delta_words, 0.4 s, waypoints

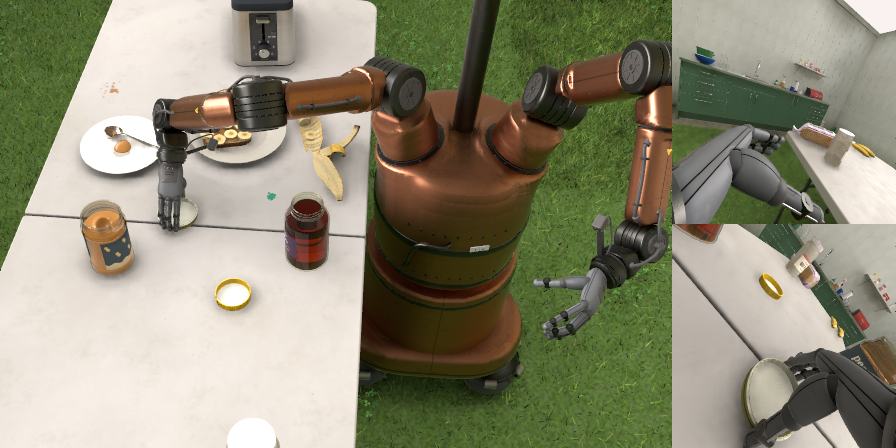R -308 1386 1249, -1 100 -5, -6 -5 -100, 81, tips 13 -11 103, 18 88 104, 3 87 105, -10 85 102. L 394 1163 850, -94 35 -2, 0 5 100, 81, tips 13 10 103, 18 -89 104, 3 -89 105, -11 -90 102. Camera 1399, 2 75 66, 100 -3 0

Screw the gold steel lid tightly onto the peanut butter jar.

R down 1 tipaway 0 close 11t499510502i500490503m500495501r500496500 L up 1
